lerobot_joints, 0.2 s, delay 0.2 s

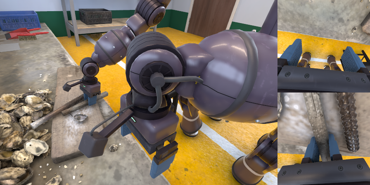R joints 57 31 -1 43 34 -50 -21, 653 -425 48, 10 2 -99, 22 -98 0, 24. L joints 65 8 -15 83 7 -98 31, 687 40 261, -1 0 -100, 0 -100 0, 94. Torso joints 23. Camera 814 186 517, -49 -67 -56, -83 56 6
{"right_j1.pos": 56.7, "right_j2.pos": 31.3, "right_j3.pos": -1.4, "right_j4.pos": 43.3, "right_j5.pos": 34.3, "right_j6.pos": -50.0, "right_j7.pos": -21.3, "right_grip.pos": 25, "left_j1.pos": 65.2, "left_j2.pos": 8.2, "left_j3.pos": -15.0, "left_j4.pos": 83.2, "left_j5.pos": 7.3, "left_j6.pos": -98.2, "left_j7.pos": 30.9, "left_grip.pos": 100, "t1.pos": 23.1}

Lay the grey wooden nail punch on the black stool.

{"right_j1.pos": 54.6, "right_j2.pos": 32.0, "right_j3.pos": -1.2, "right_j4.pos": 48.4, "right_j5.pos": 33.8, "right_j6.pos": -52.6, "right_j7.pos": -19.2, "right_grip.pos": 0, "left_j1.pos": 65.2, "left_j2.pos": 8.2, "left_j3.pos": -15.0, "left_j4.pos": 83.3, "left_j5.pos": 7.3, "left_j6.pos": -98.3, "left_j7.pos": 30.9, "left_grip.pos": 100, "t1.pos": 22.9}
